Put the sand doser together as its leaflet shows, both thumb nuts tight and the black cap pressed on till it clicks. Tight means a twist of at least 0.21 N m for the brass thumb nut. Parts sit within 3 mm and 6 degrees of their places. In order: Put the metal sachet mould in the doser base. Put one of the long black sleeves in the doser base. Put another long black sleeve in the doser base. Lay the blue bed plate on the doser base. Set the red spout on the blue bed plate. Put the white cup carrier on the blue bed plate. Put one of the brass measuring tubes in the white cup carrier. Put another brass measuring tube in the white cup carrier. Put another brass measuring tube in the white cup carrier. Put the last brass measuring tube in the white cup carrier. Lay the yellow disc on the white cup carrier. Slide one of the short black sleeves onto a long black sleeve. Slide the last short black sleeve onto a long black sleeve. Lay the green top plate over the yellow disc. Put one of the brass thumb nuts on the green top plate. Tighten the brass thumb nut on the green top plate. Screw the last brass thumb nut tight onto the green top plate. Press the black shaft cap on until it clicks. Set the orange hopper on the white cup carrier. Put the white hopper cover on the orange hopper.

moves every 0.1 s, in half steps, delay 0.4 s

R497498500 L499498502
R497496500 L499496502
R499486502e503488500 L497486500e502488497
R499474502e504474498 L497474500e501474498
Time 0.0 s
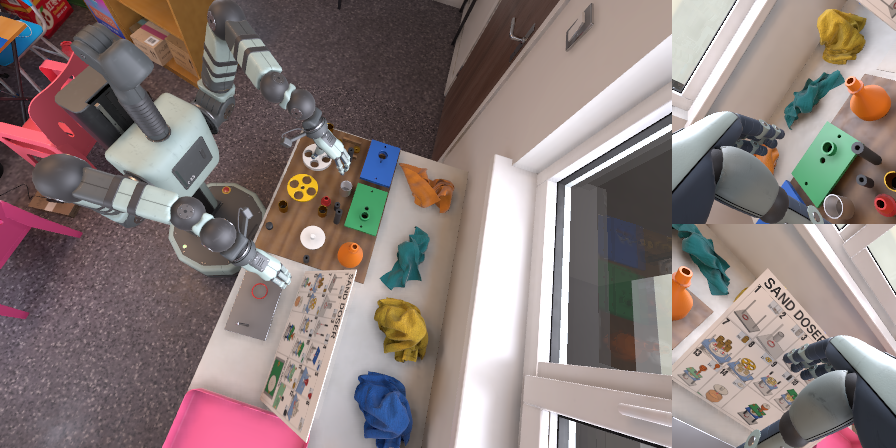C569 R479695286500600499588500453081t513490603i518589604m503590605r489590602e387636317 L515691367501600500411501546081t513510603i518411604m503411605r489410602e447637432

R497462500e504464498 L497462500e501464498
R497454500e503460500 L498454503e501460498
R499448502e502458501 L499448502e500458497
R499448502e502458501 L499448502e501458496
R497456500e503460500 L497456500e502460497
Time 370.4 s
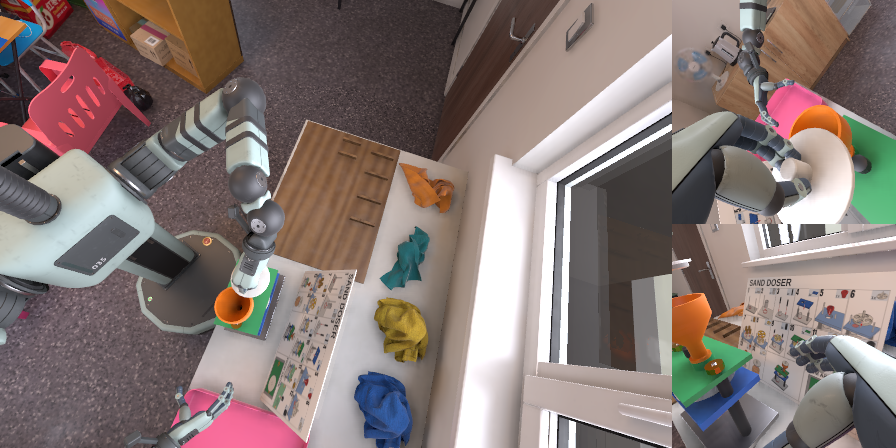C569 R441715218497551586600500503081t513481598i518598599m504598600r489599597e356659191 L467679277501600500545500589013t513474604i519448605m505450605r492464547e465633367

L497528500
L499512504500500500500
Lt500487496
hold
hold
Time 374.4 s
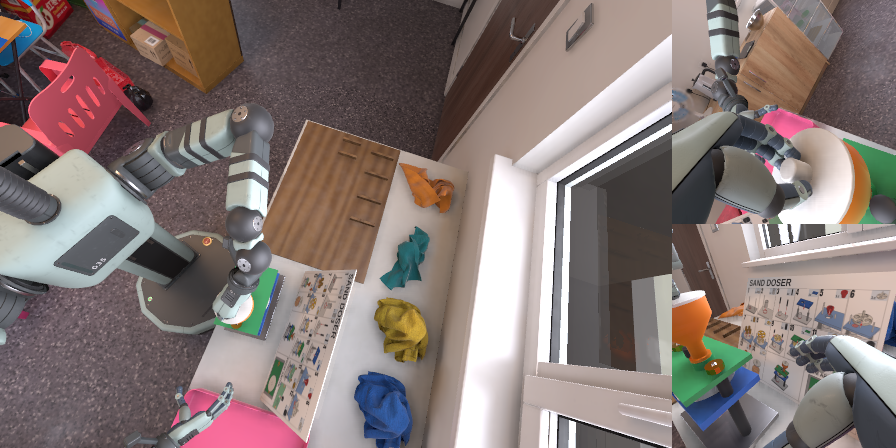C569 R441715217497550586600500503081t513481598i518598599m504598600r489599597e356659191 L457691265499600496561504579016t512476604i520446605m505449605r492464547e470636354

Lt501500500r500501505
hold
L499486502
L499464502r500500501
L503444512
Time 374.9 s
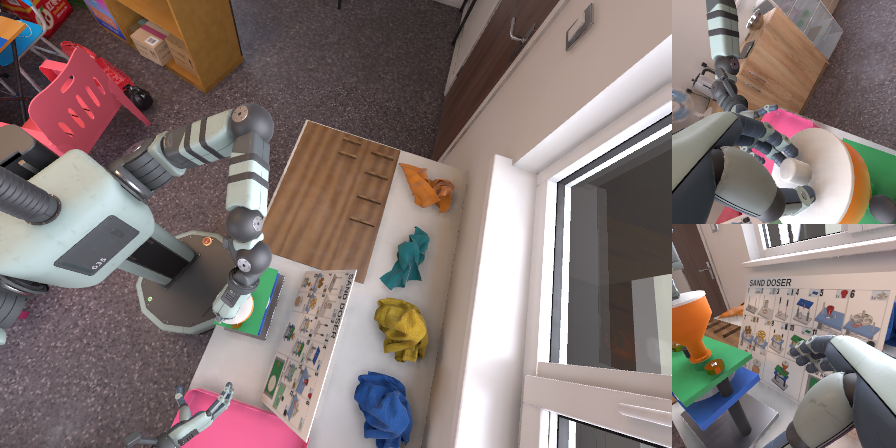C569 R441715217497550586600500503081t513481598i518598599m504598600r489599597e356659191 L457691265499600496561504579028t512481604i520441605m505440605r492466553e470636354

L511432531
L522444557
L536470582e491506561
L543492595e492518567
L545498599e488516566
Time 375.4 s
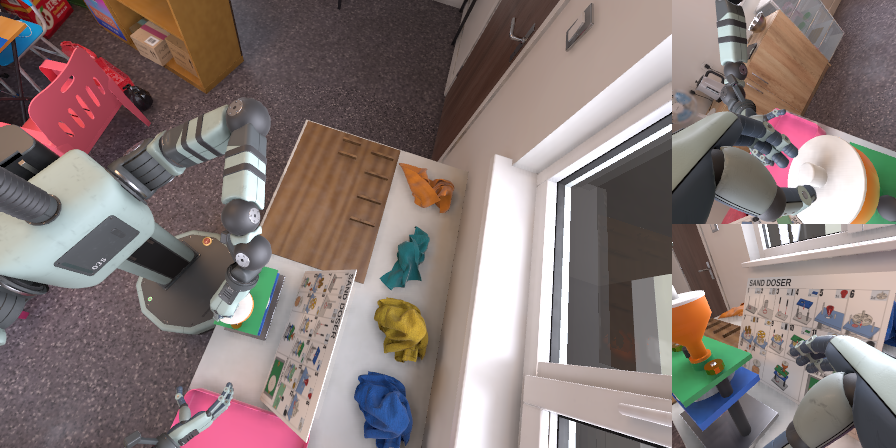C569 R441715217497550586600500503081t513481598i518598599m504598600r489599597e356659191 L458683267499600496561504579028t513481604i520441605m505440605r492466555e468633355

L542496594e485512556
L536496588
L530496573
L522498554
L513498532
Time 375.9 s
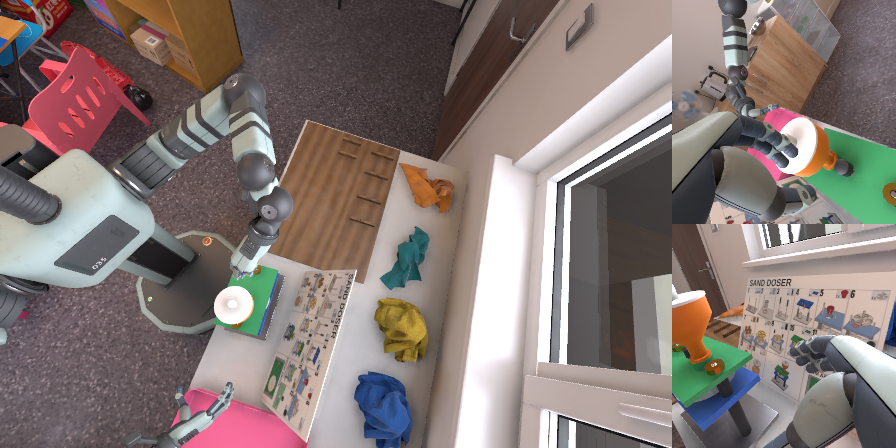C569 R441715218497551586600500503081t513481598i518598599m504598600r489599597e356659191 L469677290499600495561504579028t513481604i520441605m505440605r492466555e464634372

L505498514
hold
hold
hold
hold
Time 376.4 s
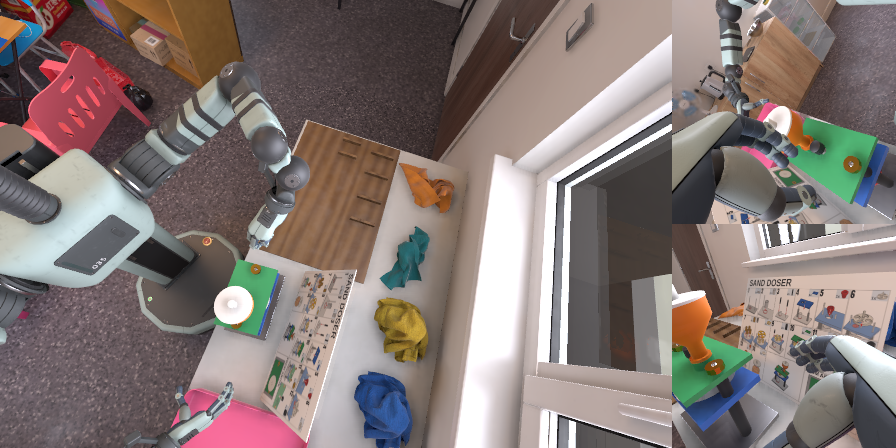C569 R441715218497551586600500503081t513481598i518598599m504598600r489599597e356659191 L475676305499600495561504579028t513481604i520441605m505440605r492466555e460636381

L497500500
hold
hold
hold
hold
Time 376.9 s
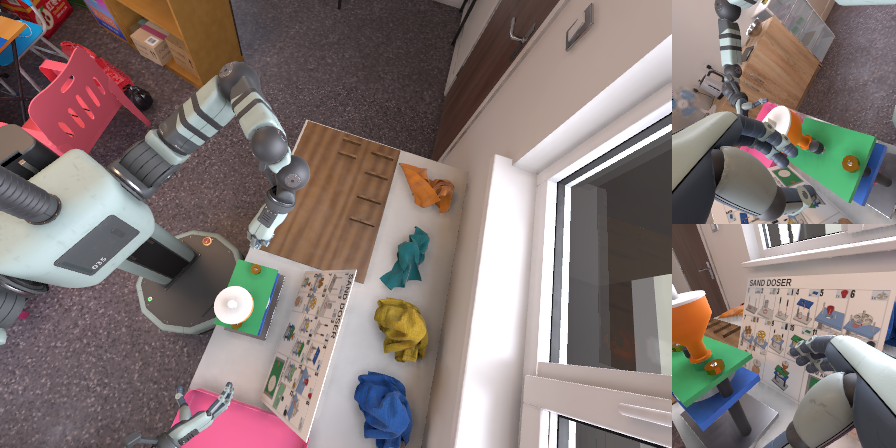C569 R441715218497551586600500503081t513481598i518598599m504598600r489599597e356659191 L475676305499600496561504579028t513481604i520441605m505440605r492466555e460636381

hold
hold
hold
hold
hold
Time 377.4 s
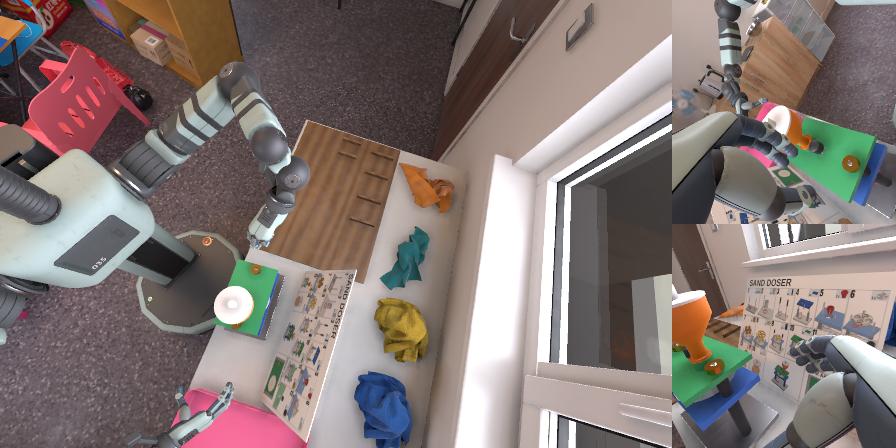C569 R441715218497551586600500503081t513481598i518598599m504598600r489599597e356659191 L475676305499600496561504579028t513481604i520441605m505440605r492466555e460636381

done
